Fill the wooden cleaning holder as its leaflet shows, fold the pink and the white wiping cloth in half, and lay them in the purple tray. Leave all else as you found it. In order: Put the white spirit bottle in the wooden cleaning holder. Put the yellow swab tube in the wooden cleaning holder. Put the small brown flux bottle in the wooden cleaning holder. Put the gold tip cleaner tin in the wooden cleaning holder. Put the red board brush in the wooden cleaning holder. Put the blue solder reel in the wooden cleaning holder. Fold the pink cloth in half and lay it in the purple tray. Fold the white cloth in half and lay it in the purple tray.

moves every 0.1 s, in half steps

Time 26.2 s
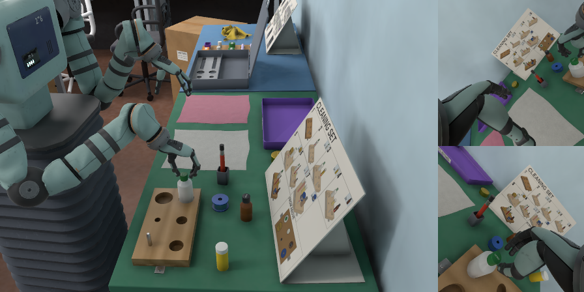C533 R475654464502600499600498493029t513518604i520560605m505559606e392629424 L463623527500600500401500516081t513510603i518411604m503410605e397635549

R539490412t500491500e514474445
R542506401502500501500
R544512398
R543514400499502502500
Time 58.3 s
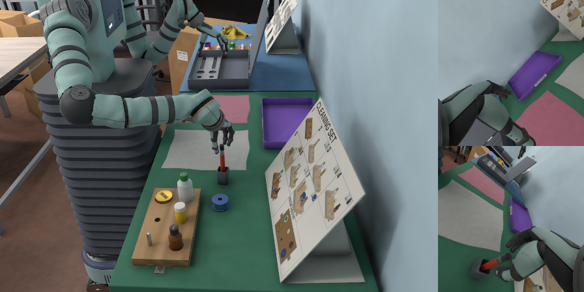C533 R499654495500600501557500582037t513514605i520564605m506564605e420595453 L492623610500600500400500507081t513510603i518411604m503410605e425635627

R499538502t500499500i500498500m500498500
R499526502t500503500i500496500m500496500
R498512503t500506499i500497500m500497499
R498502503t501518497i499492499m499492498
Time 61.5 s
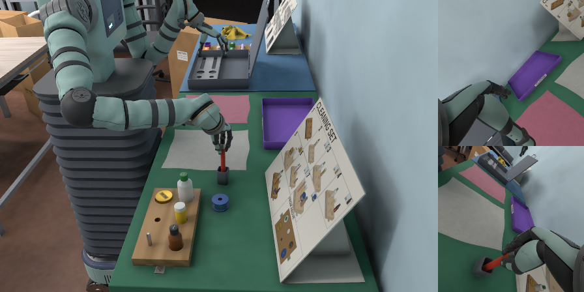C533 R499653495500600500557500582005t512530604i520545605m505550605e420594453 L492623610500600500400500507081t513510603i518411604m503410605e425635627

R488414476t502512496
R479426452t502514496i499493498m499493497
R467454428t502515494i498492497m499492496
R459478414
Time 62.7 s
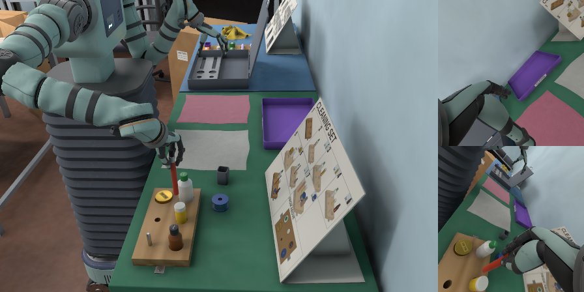C533 R465638453501600500556499583004t513530604i520545605m504550605e387568443 L492623610500600500400500507081t513510603i518411604m503410605e425635627

R433548470499500502500
R454562481
R478550493
R493530500
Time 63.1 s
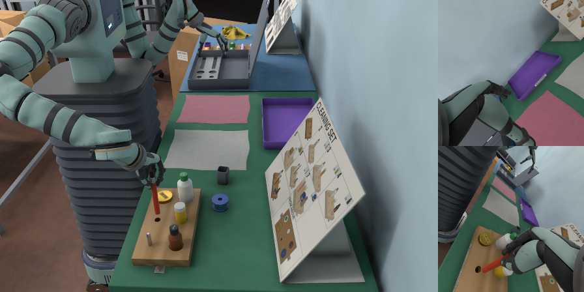C533 R455650448501600500556499583004t513530604i520545605m504550605e381574445 L492623610500600500400500507081t513510603i518411604m503410605e425635627

R499514502
R499506502
hold
R499498502
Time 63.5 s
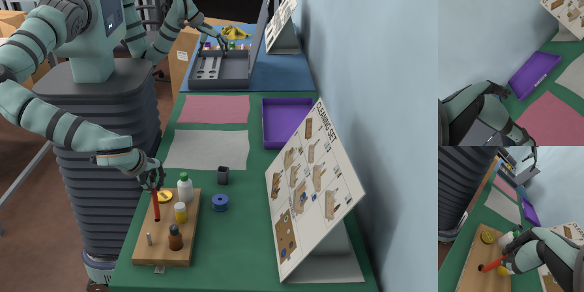C533 R454653448500600500556500583004t513530604i520545605m504550605e381576445 L492623610500600500400500507081t513510603i518411604m503410605e425635627

R499498502
hold
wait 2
R498498503502500501500
R498502503505500504500
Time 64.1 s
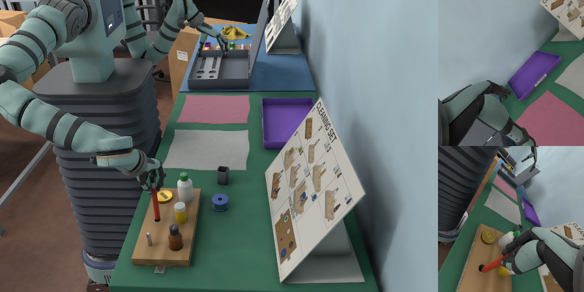C533 R454653448500600501556499583004t513530604i520545605m504550605e381577445 L492623610500600500400500507081t513510603i518411604m503410605e425635627

R499506504508500503500
R499506504508500503500
R499506502
R499506502
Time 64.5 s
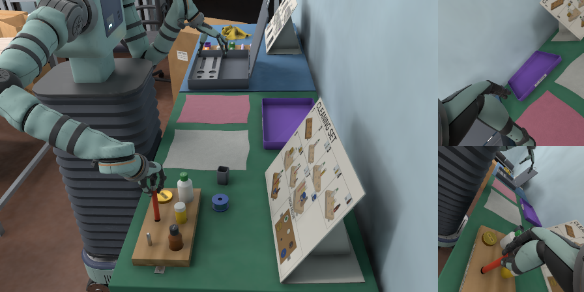C533 R454655449498600505556497583004t513530604i520545605m504550605e383579445 L492623610500600500400500507081t513510603i518411604m503410605e425635627

R498506503
R499506502
R499508502t501514495
R499508502
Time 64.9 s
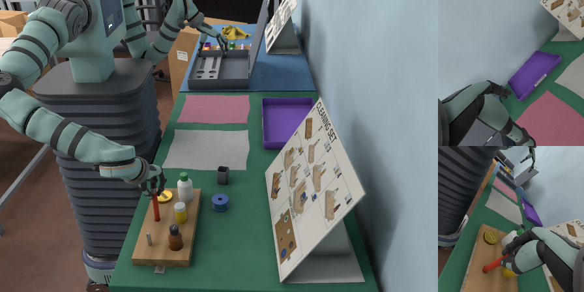C533 R454657449498600505556497583004t513530604i520545605m504550605e383581446 L492623610500600500400500507081t513510603i518411604m503410605e425635627

R499508502
R499508502
R499508502
R498506503
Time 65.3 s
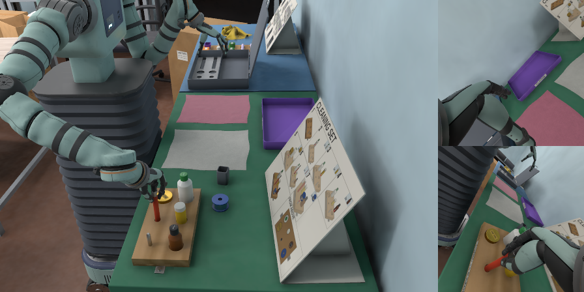C533 R454660449498600505556497583004t512530604i520545605m504550605e384583446 L492623610500600500400500507081t513510603i518411604m503410605e425635627

R498504503
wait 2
R499498502t501510497i499495498m500494498
Rt500503499i500499499m500498499
Rt500499500i500501500m500501500
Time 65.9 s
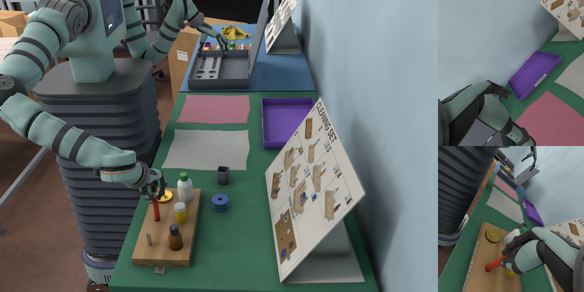C533 R454660449498600505556497583006t512529604i520545605m504550605e384584446 L492623610500600500400500507081t513510603i518411604m503410605e425635627

R499494502t500499500i500501500m500501500
R499482502t500498500i500502500m500502500
R500464503t500498500i500502500m500502500
R500436503t500494500i500509500m500507500e494446488
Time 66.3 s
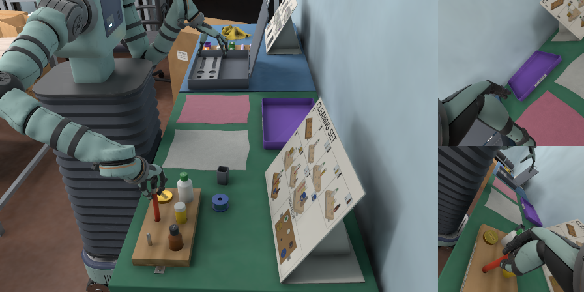C533 R454655449498600505556497582010t512527604i520548605m504552605e383581446 L492623610500600500400500507081t513510603i518411604m503410605e425635627

R504418511t501489500i500516500m500512500
R526436539t501484500i501517500m501516500
R549466564500500500500t501482500i500520500m501518500
R566496572498500499500t500483500i500517500m501516500
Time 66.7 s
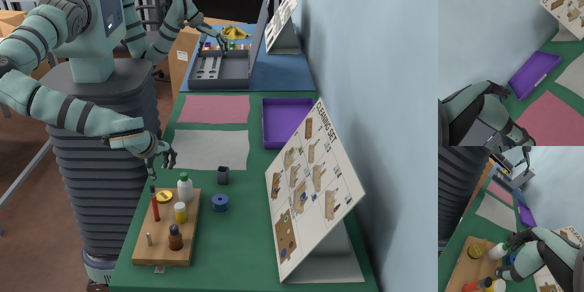C533 R462645458498600504556498583046t513510605i521568606m505571605e385571444 L492623610500600500400500507081t513510603i518411604m503410605e425635627

R574516568m500509500
R579534552498500499500m500504500
R578548536497500498500
R578558523497500498500
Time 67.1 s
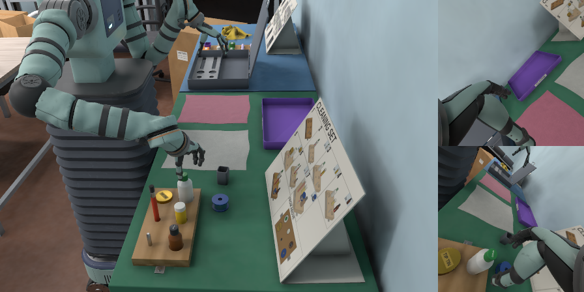C533 R479654468498600502556499583063t513501604i520577606m505577605e399583445 L492623610500600500400500507081t513510603i518411604m503410605e425635627

R574566511497500498500
R570568503497500498500
R563564500497500498500
R544544501
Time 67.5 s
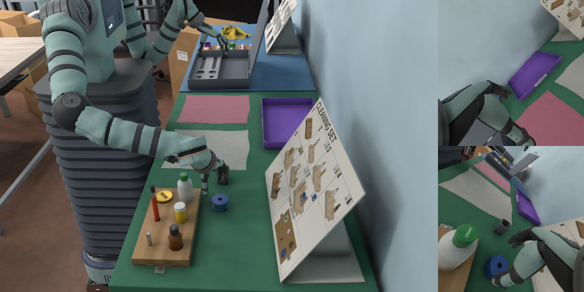C533 R493667468499600502556500583063t513501604i520577606m505577605e415598453 L492623610500600500400500507081t513510603i518411604m503410605e425635627

R524526501
R510512500
R504504501
R502502501
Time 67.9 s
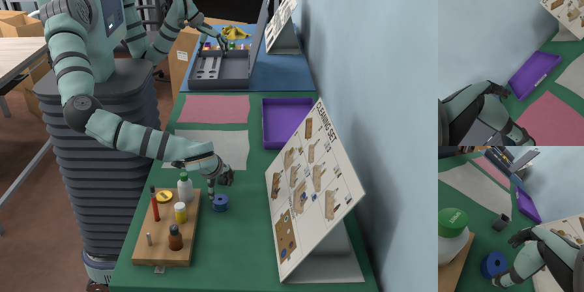C533 R497671468499600501556500583063t513501604i520577606m505577605e420601457 L492623610500600500400500507081t513510603i518411604m503410605e425635627

R499500502498500499500
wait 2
R499496502
hold
R499498502
R497506500
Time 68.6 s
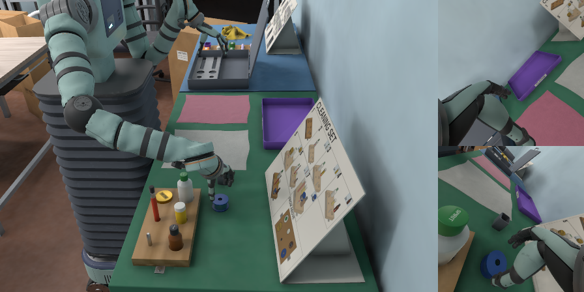C533 R497672467499600500556500583063t513501604i520577606m505577605e420602457 L492623610500600500400500507081t513510603i518411604m503410605e425635627

R497516498
R497528498498500499500
R497536500
R499532502
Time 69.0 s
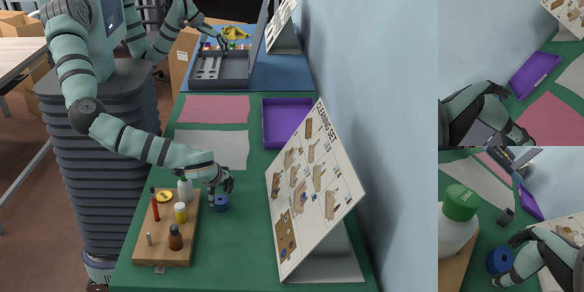C533 R497678467500600500556500583063t513501604i520577606m505577605e421605460 L492623610500600500400500507081t513510603i518411604m503410605e425635627

R499522502
R499510502
hold
hold
Rt500503500i500498500m500497500
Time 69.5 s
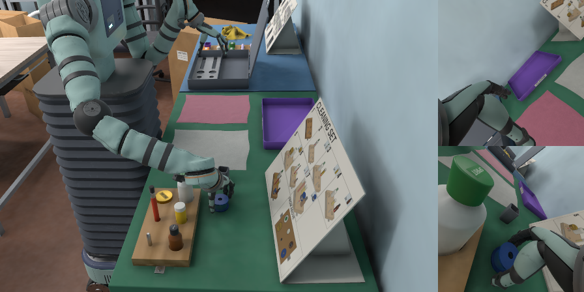C533 R497682467500600500556500583063t513501604i520577606m505577605e423607462 L492623610500600500400500507081t513510603i518411604m503410605e425635627

Rt500509500i500492500m500492500
Rt500513500i500489500m500488500
Rt500512500i500489500m500488500
Rt500511500i500488500m500488500
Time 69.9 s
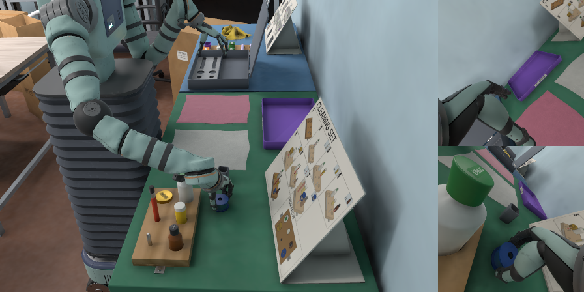C533 R497682467500600500556500583039t513513604i520566606m505565605e423607462 L492623610500600500400500507081t513510603i518411604m503410605e425635627

Rt500509500i500495500m500495500
Rt500497500i500494500m500495500
Rt500501499i499498499m500499499
Rt501506499i499495499m500496499
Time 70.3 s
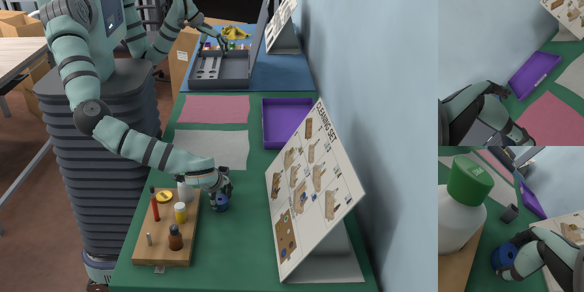C533 R497682467500600500556500583034t513514604i520560605m505560605e422607462 L492623610500600500400500507081t513510603i518411604m503410605e425635627

Rt501514497i499495498m500495498
R499494502t501514498
R499480502t501514498i499493499m500494499
R497458500t501512498m500494498
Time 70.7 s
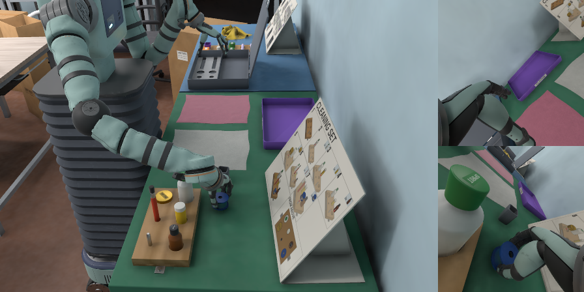C533 R497679467500600500556500583030t513518604i520561605m505560605e422606461 L492623610500600500400500507081t513510603i518411604m503410605e425635627

R489430494m500493498
R481408486t500511498e465446454
R463408470e456438452
R445422454
